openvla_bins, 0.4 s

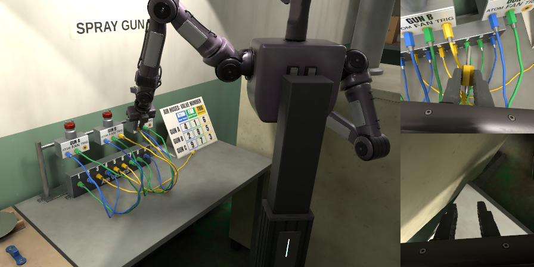R 465 -2 1631, -12 64 76, -7 76 -65, 28. L -270 -28 1444, -28 62 74, 86 -18 48, 16. Base. Camera 846, 3 -92 -40

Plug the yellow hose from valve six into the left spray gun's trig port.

128 128 128 128 128 128 66 71 147 80 130 98 116 1 128 128 128
